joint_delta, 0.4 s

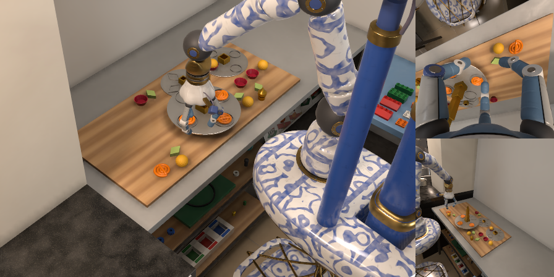R joints -44 12 -14 122 4 46 -16, 369 184 161, 0 -1 -100, 73 68 -1, 58, tips 0 -37 146, 32 18 147, -32 19 147. Torso joints 530. Base. Camera -419 944 1188, 50 -51 -71, -69 -72 4

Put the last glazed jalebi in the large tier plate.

R441652508401560450594501t500501500i500500500m500500500 B500500500
